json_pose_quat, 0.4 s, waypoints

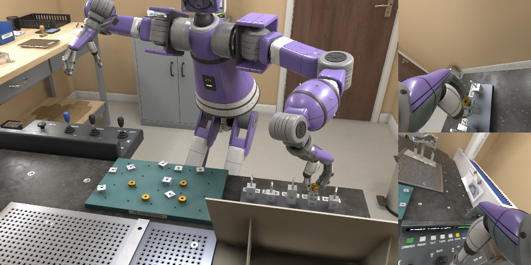R 350 -332 272, 0 0 -100, 95 -30 0, 96, tips 15 -12 123, 21 106 124, 4 106 125, -13 107 122. L 390 511 93, 0 0 -100, 84 -54 0, 27, tips 15 -26 125, 24 -68 126, 6 -68 125, -10 -40 66. Camera 1225 640 695, -76 -44 -48, -50 87 -1
{"right": {"position": [0.350, -0.332, 0.272], "rotation": [0.001, 0.805, 0.593, 0.002], "gripper": 0.096, "thumb": [0.015, -0.012, 0.123], "index": [0.021, 0.106, 0.124], "middle": [0.004, 0.106, 0.125], "ring": [-0.013, 0.107, 0.122]}, "left": {"position": [0.390, 0.511, 0.093], "rotation": [0.002, -0.877, -0.481, 0.000], "gripper": 0.027, "thumb": [0.015, -0.026, 0.125], "index": [0.024, -0.068, 0.126], "middle": [0.006, -0.068, 0.125], "ring": [-0.010, -0.040, 0.066]}}

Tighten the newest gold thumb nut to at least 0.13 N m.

{"right": {"position": [0.351, -0.333, 0.272]}, "left": {"position": [0.388, 0.510, 0.093], "rotation": [0.002, -0.878, -0.479, 0.001], "gripper": 0.015, "thumb": [0.015, -0.033, 0.125], "index": [0.024, -0.062, 0.126], "middle": [0.006, -0.063, 0.125]}}
